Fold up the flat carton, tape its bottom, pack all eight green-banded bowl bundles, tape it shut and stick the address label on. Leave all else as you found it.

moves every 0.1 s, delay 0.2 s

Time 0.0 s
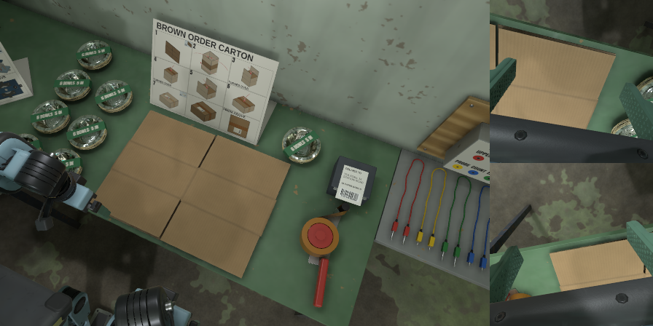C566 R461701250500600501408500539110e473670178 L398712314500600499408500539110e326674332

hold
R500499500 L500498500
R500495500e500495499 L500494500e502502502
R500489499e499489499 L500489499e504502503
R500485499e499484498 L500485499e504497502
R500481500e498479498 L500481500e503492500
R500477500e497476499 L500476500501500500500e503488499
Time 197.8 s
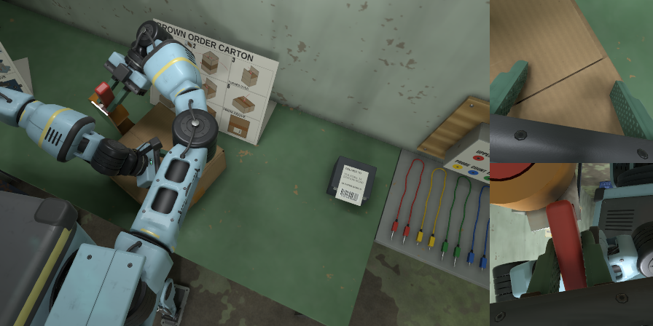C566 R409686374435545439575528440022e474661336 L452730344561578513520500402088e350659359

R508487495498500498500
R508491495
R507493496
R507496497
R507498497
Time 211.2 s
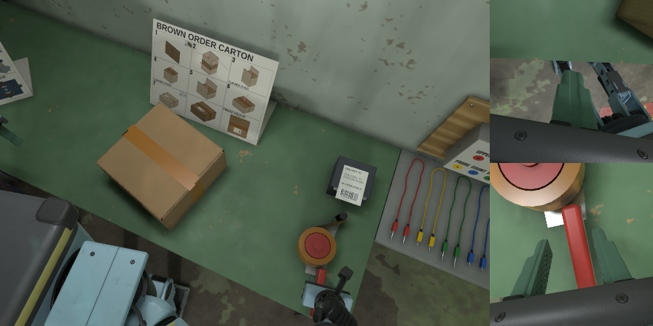C566 R552743272504590544596509474044e511647201 L342712358531594485584466459000e258651330

R491471553509507530500e520517523
R491476556508509530500e524517531
R492478558506511529500e524513535 L500500500
R493485559503513529500e525509542
R494491561499514528500e524506547 L500500500
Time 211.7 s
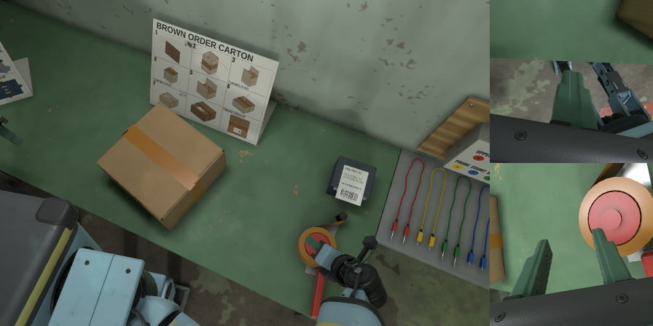C566 R547728300467574559572560465044e521654213 L342712358531594485585466459000e258651330

R495497562495516526500
R495502562492516524500
R495505561490517523500
R495506561490517523500
R495507560490517523500
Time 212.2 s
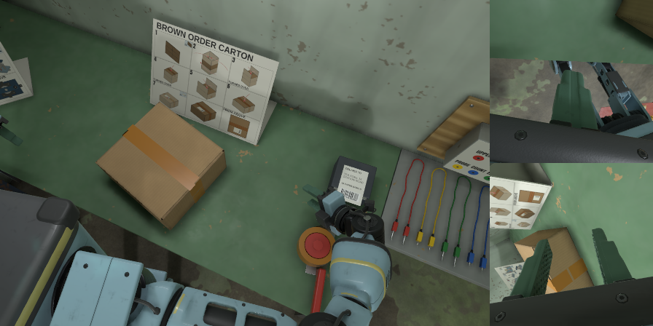C566 R544726333453560564524579444044e532655242 L342712358531594485585466459000e258651330

R496506550492514519500
R498503526496508510500
hold
hold
hold
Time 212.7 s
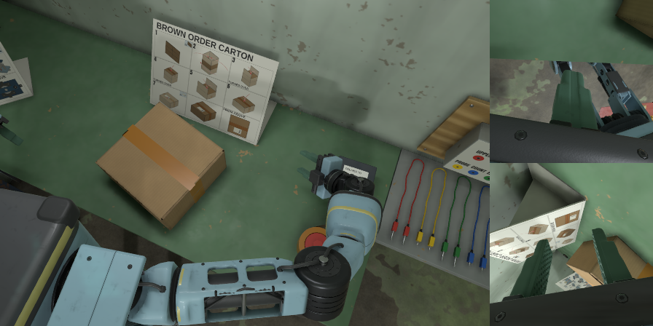C566 R542728353450555568491574434044e533657262 L342712358531594485584466459000e258651330

hold
hold
L499500501
hold
hold
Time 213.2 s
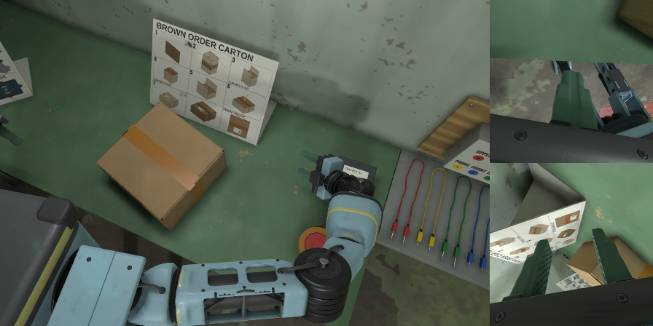C566 R543728353451555568491574434044e533657262 L342712358531594485584466459000e258651330

hold
B500499499
B500495496
B501489491
B501483486
B501477482
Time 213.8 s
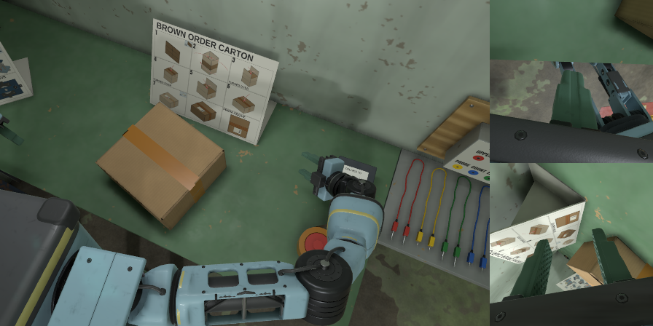C566 R545727351452555568491574434044e535657260 L345712359531594485584465458000e261651331

B501472479
B502469476
B502467473
B501465471
R500501500 B501464471
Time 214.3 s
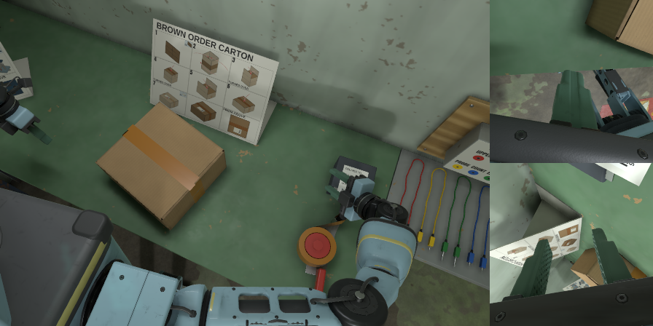C566 R567727335457555572485574435044e549657245 L368712360529594482580466451000e282651339

B501465472
B501467474
B501470476
B502473479
B501478482
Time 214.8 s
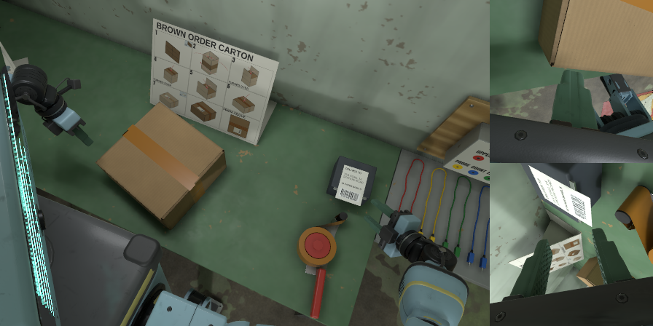C566 R592728313465555576479574437044e564657226 L396712358527594479575466443000e308651346

B501484486
B501490491
B500495496
hold
hold
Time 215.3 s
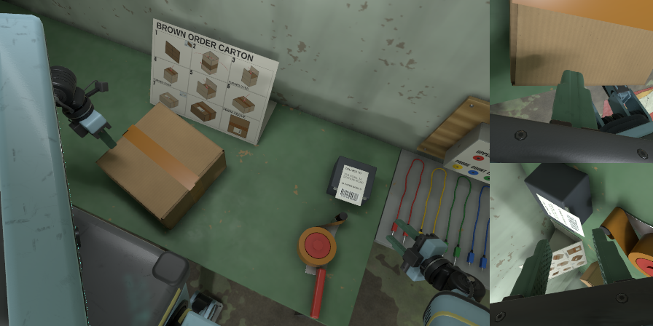C566 R601728303468555578476574438044e570657217 L408712356526594478572466440000e320651348

hold
hold
hold
R489506512500499500490
R477511524500498500500
